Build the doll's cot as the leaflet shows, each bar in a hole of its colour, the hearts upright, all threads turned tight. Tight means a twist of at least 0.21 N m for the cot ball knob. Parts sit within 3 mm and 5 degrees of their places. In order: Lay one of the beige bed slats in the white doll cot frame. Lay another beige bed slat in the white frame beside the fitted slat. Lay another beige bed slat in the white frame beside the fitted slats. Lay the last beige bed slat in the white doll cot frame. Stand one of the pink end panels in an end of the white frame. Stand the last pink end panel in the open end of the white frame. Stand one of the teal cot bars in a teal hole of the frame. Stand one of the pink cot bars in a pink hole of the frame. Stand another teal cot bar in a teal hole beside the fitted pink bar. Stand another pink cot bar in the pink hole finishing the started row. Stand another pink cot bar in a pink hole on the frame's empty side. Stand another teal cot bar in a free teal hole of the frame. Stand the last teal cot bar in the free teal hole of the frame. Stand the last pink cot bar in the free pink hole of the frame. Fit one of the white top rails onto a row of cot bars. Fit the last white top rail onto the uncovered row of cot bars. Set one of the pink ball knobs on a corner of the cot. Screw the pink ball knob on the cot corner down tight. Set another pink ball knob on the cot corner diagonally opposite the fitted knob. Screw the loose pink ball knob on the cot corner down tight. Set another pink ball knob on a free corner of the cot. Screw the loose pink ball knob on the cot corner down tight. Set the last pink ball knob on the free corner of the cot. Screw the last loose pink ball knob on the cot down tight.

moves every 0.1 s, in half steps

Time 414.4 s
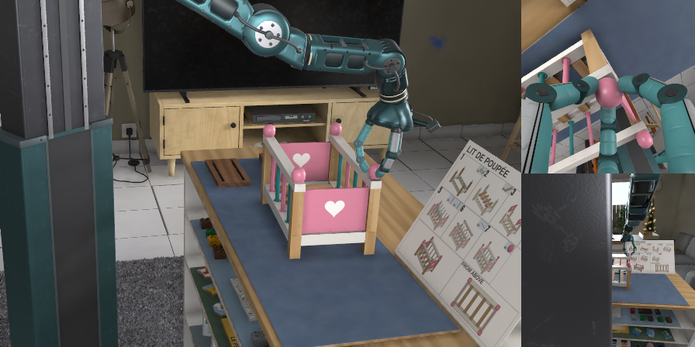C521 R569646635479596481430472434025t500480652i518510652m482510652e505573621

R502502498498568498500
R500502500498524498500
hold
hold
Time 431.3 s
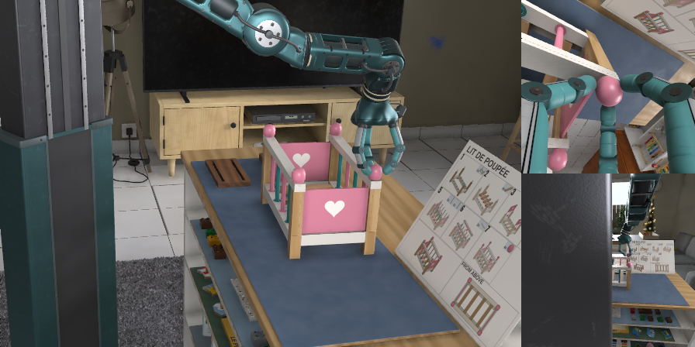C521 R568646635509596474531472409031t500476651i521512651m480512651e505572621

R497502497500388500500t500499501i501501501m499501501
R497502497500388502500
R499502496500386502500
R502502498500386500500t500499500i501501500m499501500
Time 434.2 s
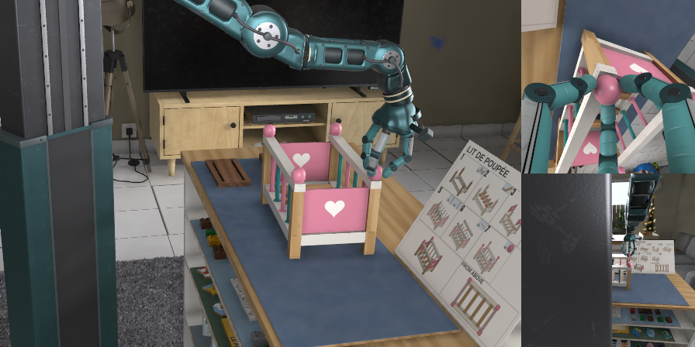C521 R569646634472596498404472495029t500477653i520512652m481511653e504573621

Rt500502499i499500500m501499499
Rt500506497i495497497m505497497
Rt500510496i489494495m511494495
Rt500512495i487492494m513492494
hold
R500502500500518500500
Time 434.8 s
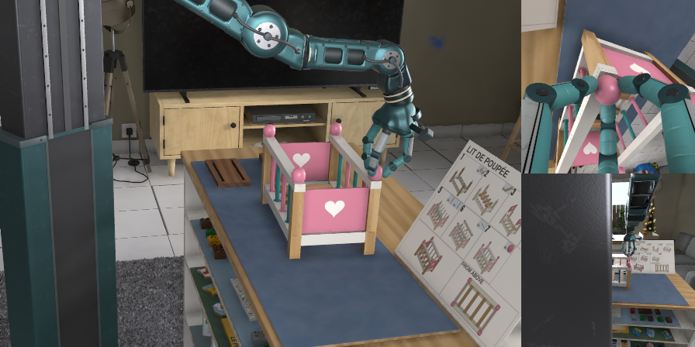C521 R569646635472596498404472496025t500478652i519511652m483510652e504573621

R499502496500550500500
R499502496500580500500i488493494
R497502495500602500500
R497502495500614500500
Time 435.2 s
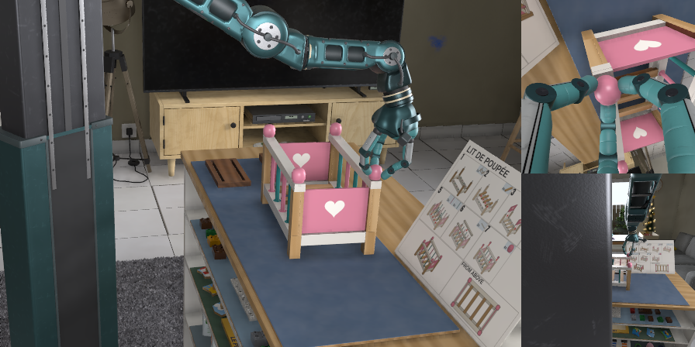C521 R569646634477596516420472554025t500478653i518511652m483510652e504573621

R495502497500616500500
R495502497500616500500
R494502499500618502500
R494502499500618502500
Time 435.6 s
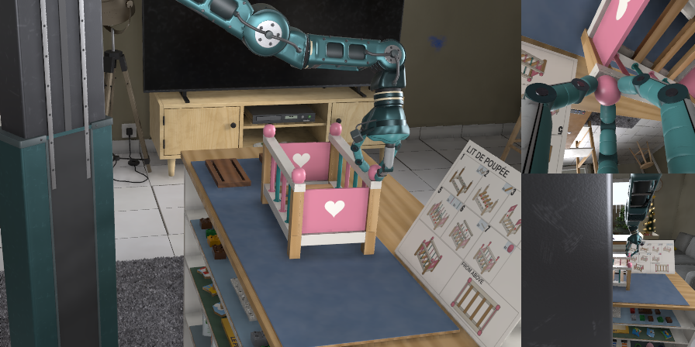C521 R569646634498596528491472596025t500478652i518510652m483510652e505572621

R494502501500616502500
R495502503500616502500
R495502503500616502500
R495502505500616502500
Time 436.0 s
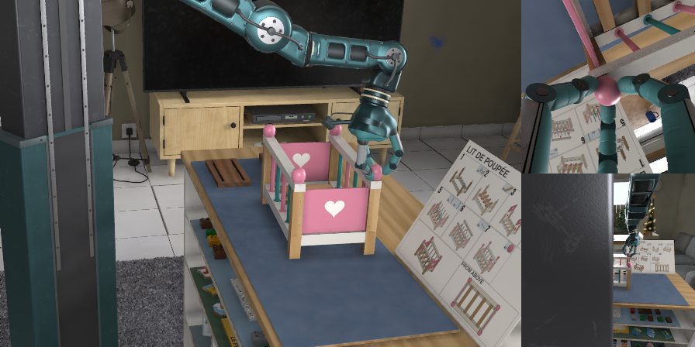C521 R568646634520596520568472568025t500478652i518511652m482510652e506571622

R497502505500616502500
R497502505500616500500
R499502506500616500500
R501502506502616500500
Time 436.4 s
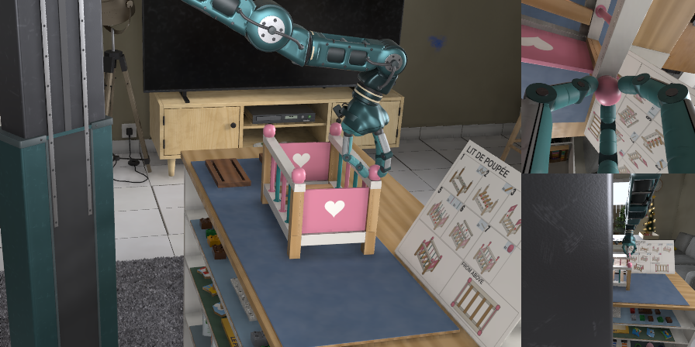C521 R568646634528596497596472491025t500479652i518511652m482510652e506570622

R501502506502616500500
R503502505502616500500
R505502503502616500500
R505502503500618500500
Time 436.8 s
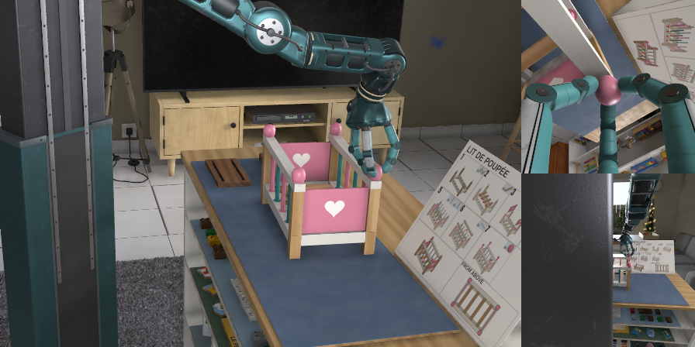C521 R568646634516596477555472421025t500479652i519511652m483510652e506571621

R507502503500618500500
R506502501500618498500
R506502499500618498500
R506502499500618498500
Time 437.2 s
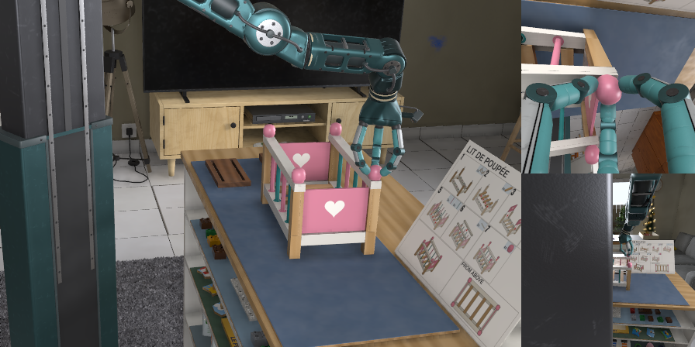C521 R568646635491596473475472407025t500479652i519511652m483510652e505572621

R505502497500618498500
R505504495499618496500
R503504495497616497500
R503502495498590498500
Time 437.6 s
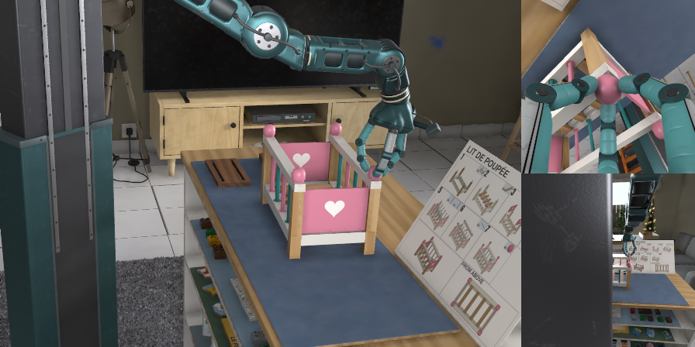C521 R569646635476596486417472451025t500478652i519511652m483510652e504573621

R503502497500544498500
R502502498
hold
hold
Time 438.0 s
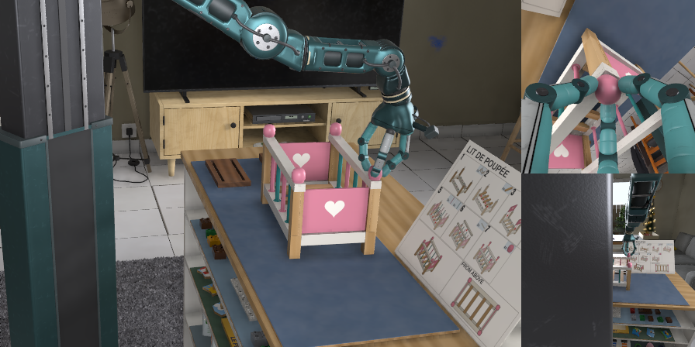C521 R569646635474596492409473468025t500479652i519511652m483510652e504574621

R500504498501496494500t500506498i494496497m506497497
R498504498507484486500t500499500i499500500m501500500
R497506497515450486500i501500500m499500500
R497506497520414487500t500498500i501501500m499501500
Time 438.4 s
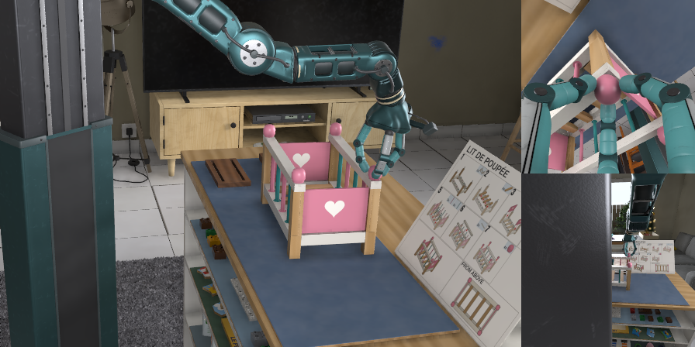C521 R568646634484598494419483444028t500476653i520511652m482510652e499581618

R500506498520396487500t500499500i502501500m498501500
R500506498518394488500t500498500i503501500m497502500
R502504500515392486500i502501500
R502502500513400485500m496502500
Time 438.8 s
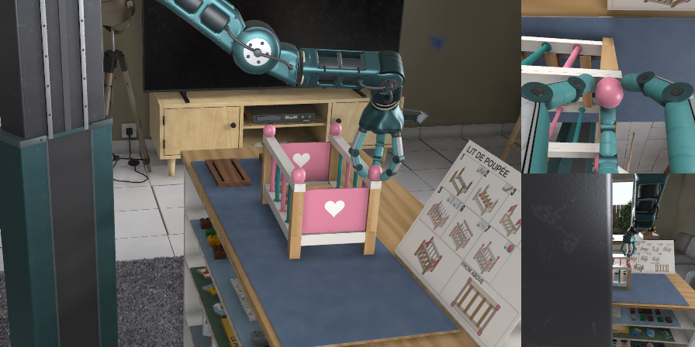C521 R568647635497600498484498401034t500474653i522513652m480512652e501579613

R500502500508438490500
R502502500503478497500
hold
R502502500
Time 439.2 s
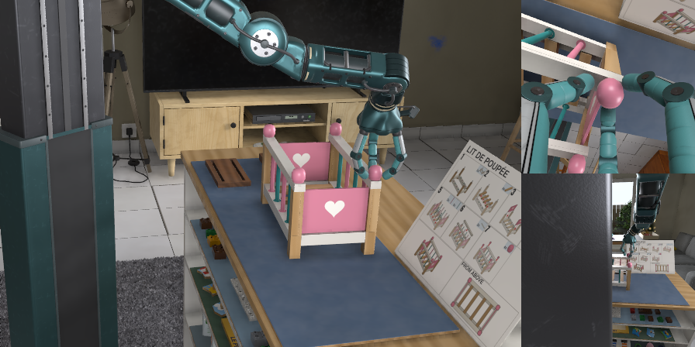C521 R568647635500600501502501400036t500474653i523513652m477513652e505575612

hold
Rt500504499i498499500m502499500
Rt500506499i497498500m504498500
Rt500505500
Ri497498500m504498500
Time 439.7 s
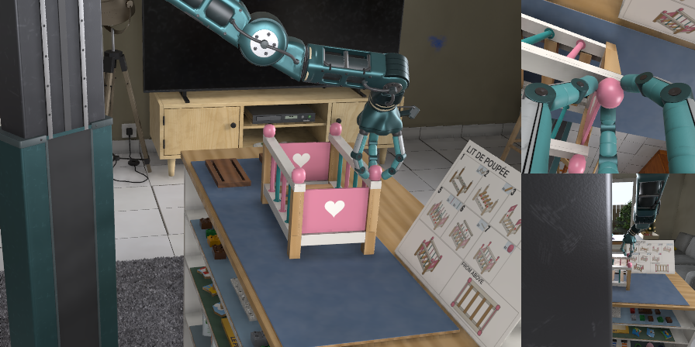C521 R568647635500600501502501400029t500479652i521512652m480512652e505575612

Rt500503499i495497498m504497498
Rt500509495i488493494m511494494
R500504500500502500500t500509495i487493494m511493494
R502502500500516500500t500510495i486492493m512493494
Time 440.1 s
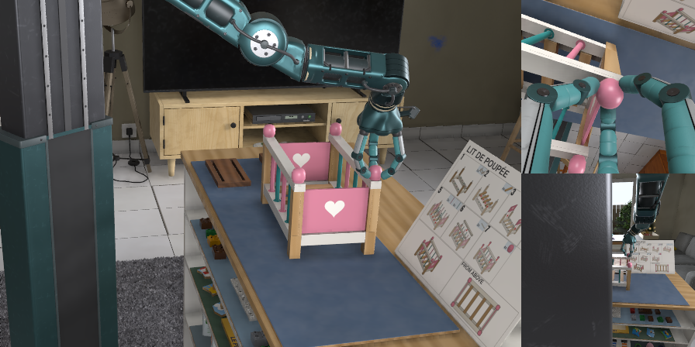C521 R568647635500600501501501400024t500481651i519511652m483510651e504575612

R502502498500534500500t500513494i482489490m516491491
R502502498498554500500t500514493i481489489m517490490
R502502498498566500500
R502502498500572498500t500517492i479488488m520488488
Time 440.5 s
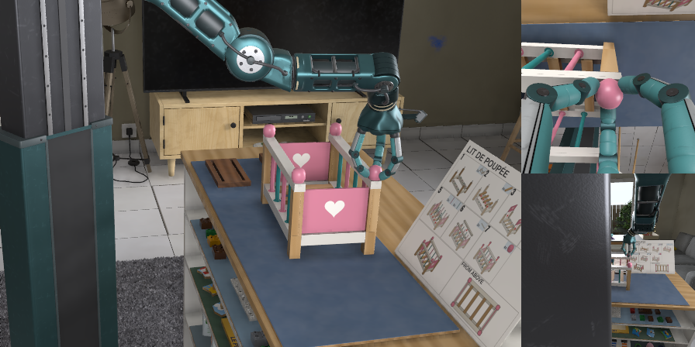C521 R568647634499600500472500404023t500481651i518511651m483510651e497584612

R500502498500574498500t500515493i480488489m519489489
R500500498500574500500t500514493i482489490m517490490
R500502498500574500500t500515492i481489489m518489489
R500502498500574500500t500518491i478487486m521487487
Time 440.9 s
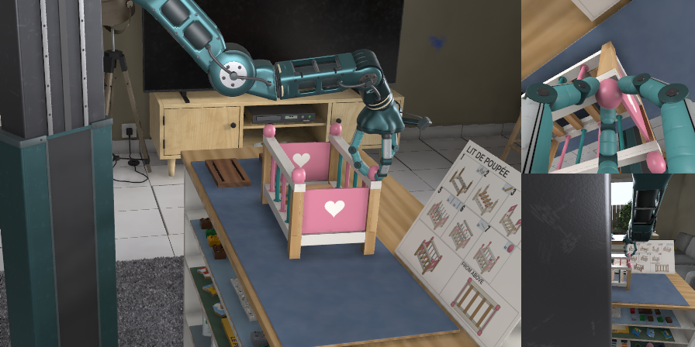C521 R569647634500600500421500438023t500481651i518510651m483510651e489592614

R500500498500568500500t500520489i475485484m524486484
R500500498500542500500t500521488i474485482m525485483
R500500500500516500500t500521489i474485483m525485483
Rm525485483
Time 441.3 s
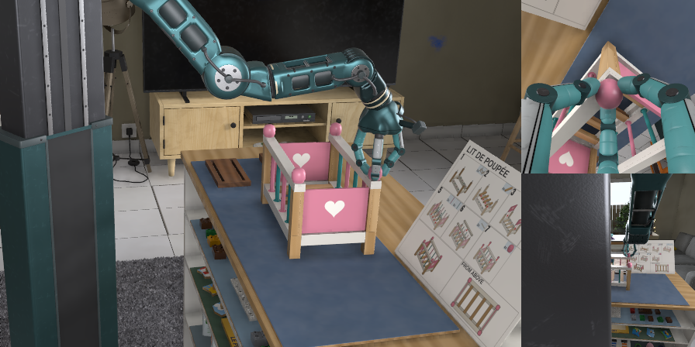C521 R569647634500600500406500466023t500481651i518510651m483510651e487593616

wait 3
R500500498
hold
hold
R498498498500498500500t500511495i486492493m513492493
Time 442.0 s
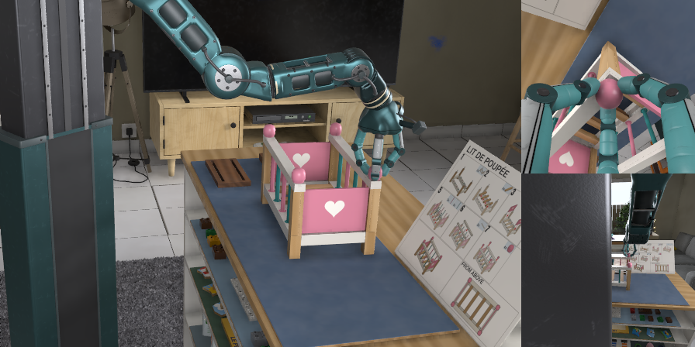C521 R569647634500600500406500466023t500481651i518510651m483510651e487593616

R498498498500486500500t500501500i499500500m501500500
R498500498500450500500t500499500i501500500m499500500
R498500498500412500500t500499500i501501500m499501500
R500502498500394500500t500499499i501501499m499501499
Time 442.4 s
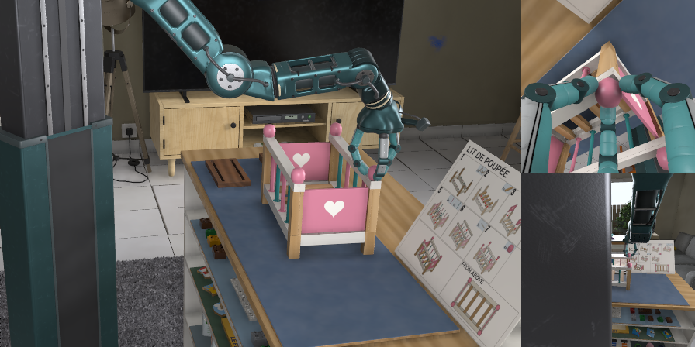C521 R568647634500600500424500435028t500478652i520512652m481511651e490591614

R502504498500392500500t500499499m499501499
R502502500500402500500i501501500m499501500
R502502500502412500500i501500500
R502502500502430500500
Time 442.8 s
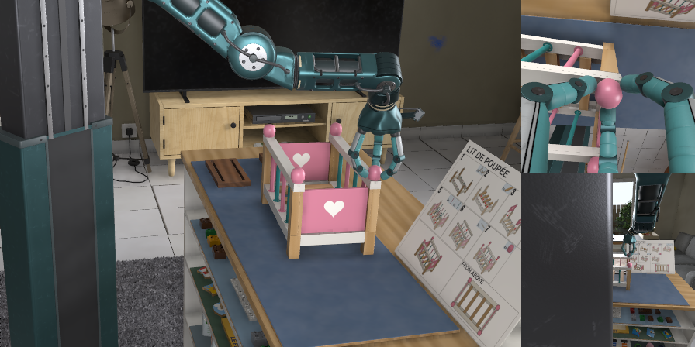C521 R568647634500600500488500401030t500477651i521512651m480512651e501580612

R500500500500462500500t500498501m499501501
Rt500497501i501501501m498501501
hold
Ri502501501
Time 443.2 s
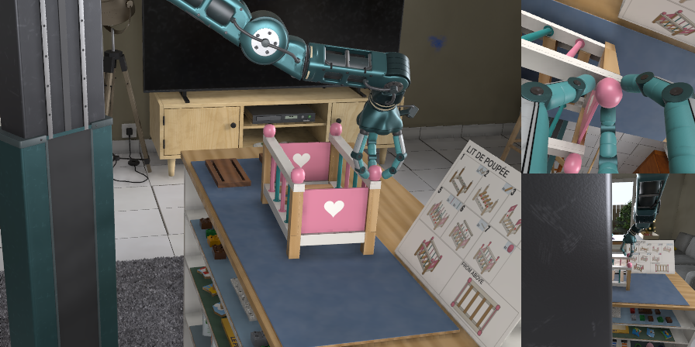C521 R568647634500600500505500400033t500475652i521512652m479512652e505574612

Rm499501501
Rt500499500
R504506501
hold
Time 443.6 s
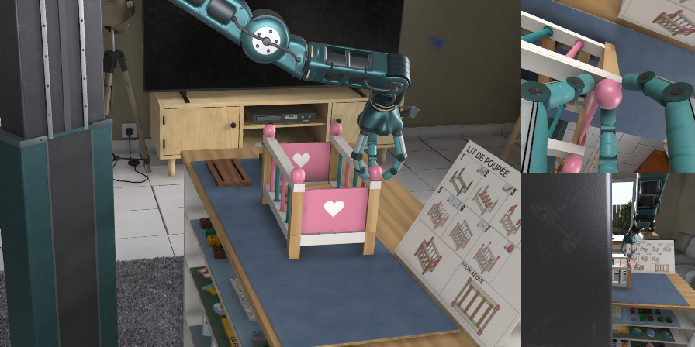C521 R568647634500600500505500400036t500474652i523513652m477513653e505574612

hold
R502504500m502499500
Rt500504501i496498501m505497500
R502502500
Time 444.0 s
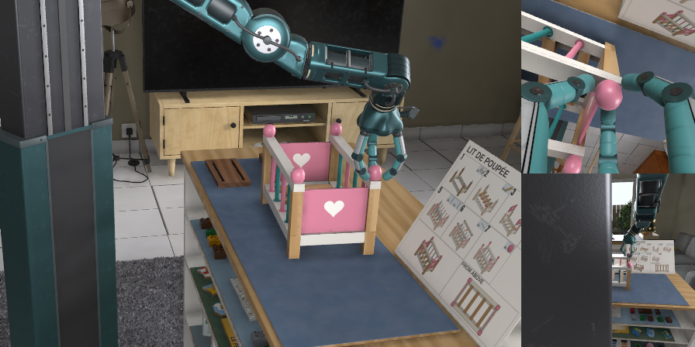C521 R568647634500600500505500400032t500476653i521512653m480512653e506573612

Rt500505500i496498500
Rt500503498i496498497m505497497
Rt500500499i499499499m502499499
hold
R502502502500512500500t500507498i491495497m509495496
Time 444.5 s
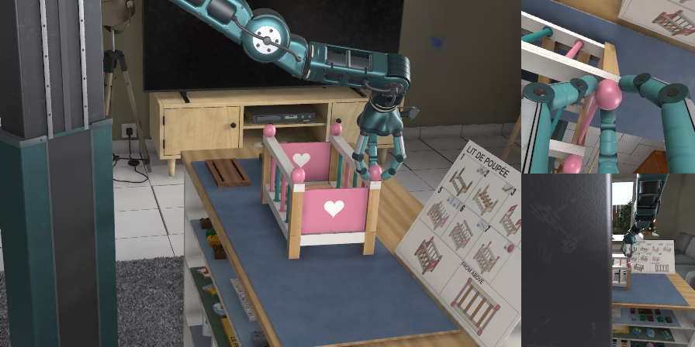C521 R568647634500600500504500400028t500478652i519511652m481511653e506573612

R502502502500528500500t500516494i481489490m520488489
R502502502500544500500t500517493i479488488m523487487
R502502502500554500500t500515493i481489489
R502502500500560500500m521488488
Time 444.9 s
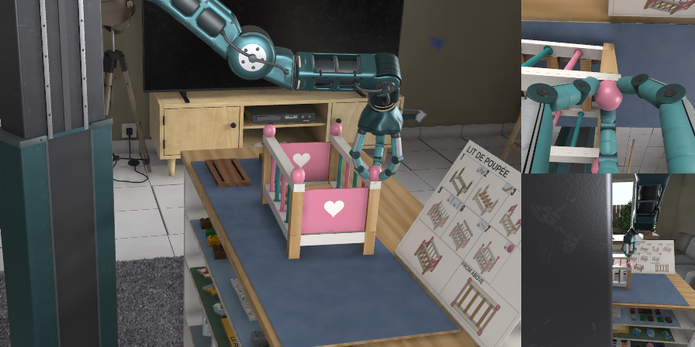C521 R569647634499600500470500404024t500481652i517510652m482511652e499582612

R502502500500562498500t500514493
R502502502500562498500
R498502502500560500500t500513494i484491491m521488489
R498502500500562500500t500511495i484491491m520488489
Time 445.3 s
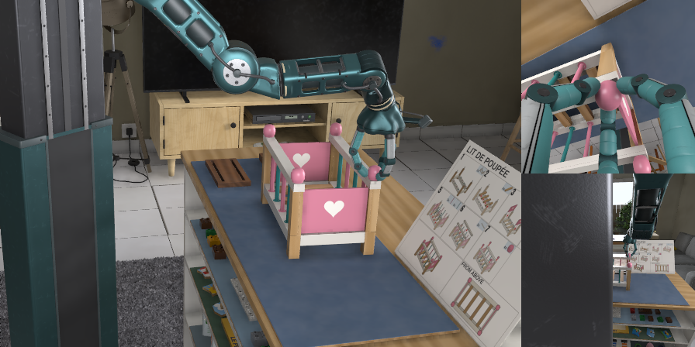C521 R569647634500600500432500427023t500481651i517510652m481511653e492589613

R500502502500562500500t500511495i484492491
R500502502500562500500t500510495i484492492m519490490
R500504502500560500500i484492492
R498504500500544500500t500509496i483492492
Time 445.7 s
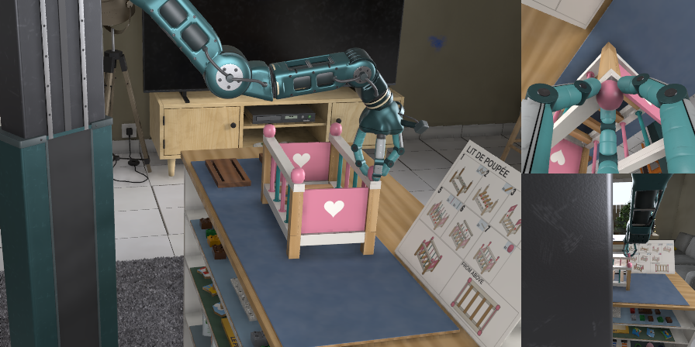C521 R569647634500600500407500463024t500482651i518510652m481511652e488593616

Rt500509496i482491490m520489489
R500502502t500511495i481491490m520489489
R502502502500502500500t500511495i481491490m519490490
Ri482492491m518491490
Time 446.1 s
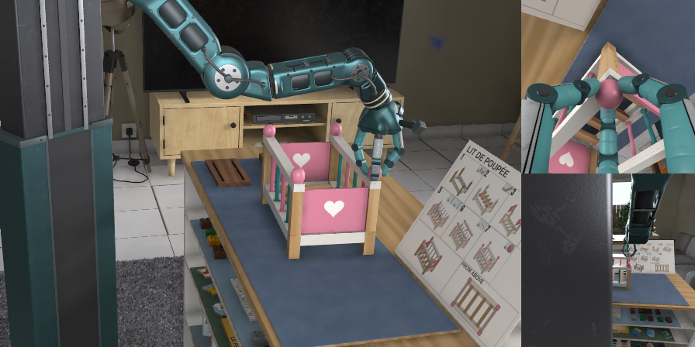C521 R569647634500600500406500467023t500481651i518510652m482510652e487593616

Rt500509496i484493492m517492492
Rt500504498i493497497m508496497
Rt500499500i500500501m500500501
Ri501500500m499500500
Rt500498500i501500499m499501499
R500504500t500498500i501501499m499501499
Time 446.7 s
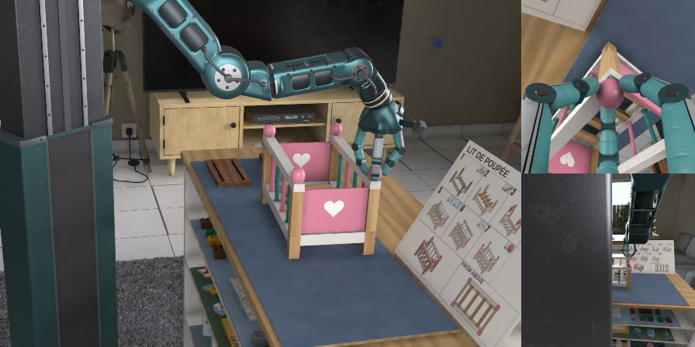C521 R569647634500600500406500467028t500480651i520512653m480511653e487593616

Rt500496500i503501499m497502499
Rt500490501i508505500m491505500
Rt500485501i512507500m487507500
Rt500482501i514508501m486508501
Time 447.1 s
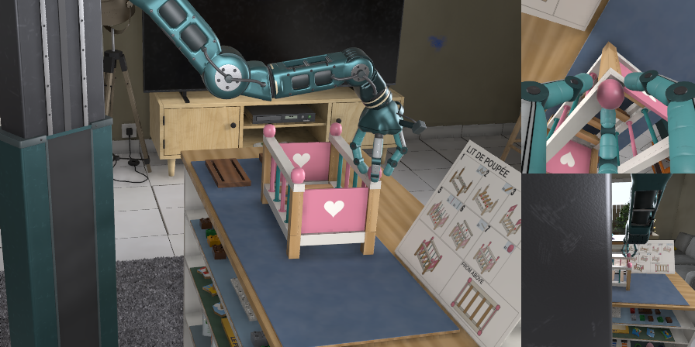C521 R569647634500600500406500467046t500469652i527516652m473516652e487593616

Rm490506500
hold
hold
hold
hold
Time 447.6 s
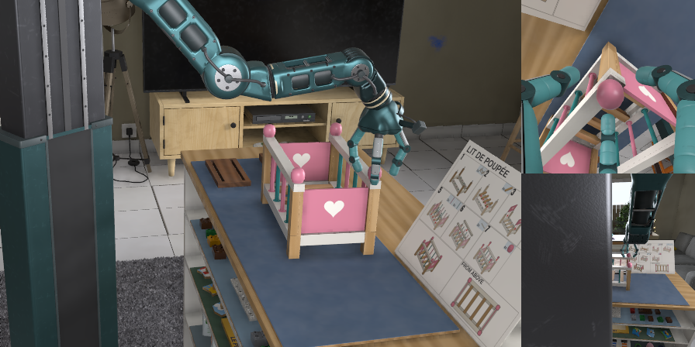C521 R569647634500600500406500467069t500457653i537521653m463521653e487593616

R500486498502500498500
R499464494501500494500
R497458466
R495464429499500504500
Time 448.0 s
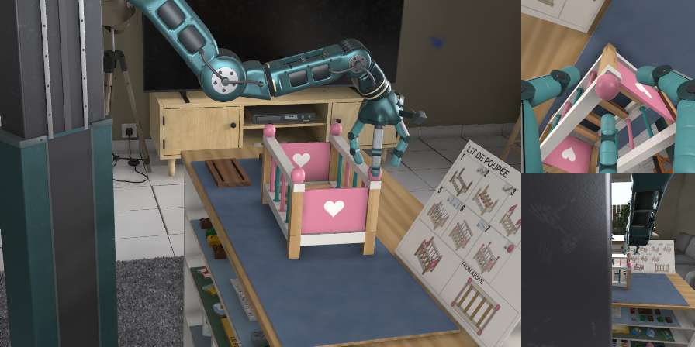C521 R568641631503600500406503467069t500457653i537521653m463522652e485595615

R497472402
R499478392
R496482388500500502500
R497482392
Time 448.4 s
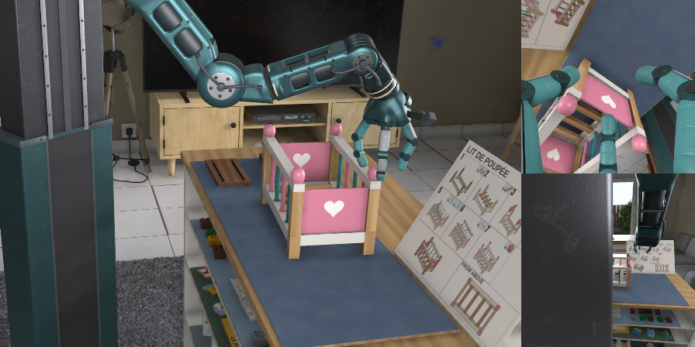C521 R568635609501600500406501467069t500457653i537521653m463522652e486594605

R497484411
R496490433
R498496462
R501500484
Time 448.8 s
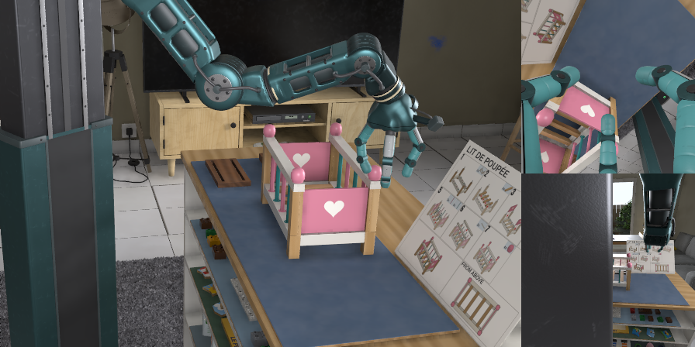C521 R567632594500600501406501467069t500457653i537521653m463522652e487593598

hold
hold
hold
hold
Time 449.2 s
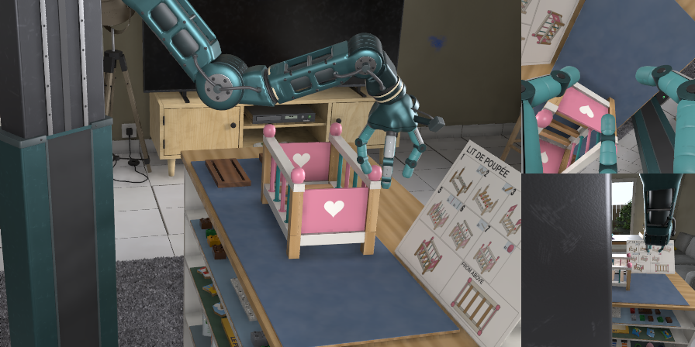C521 R567632593500600500406500467069t500457653i537521653m463522652e487593598

hold
hold
R500502500
hold
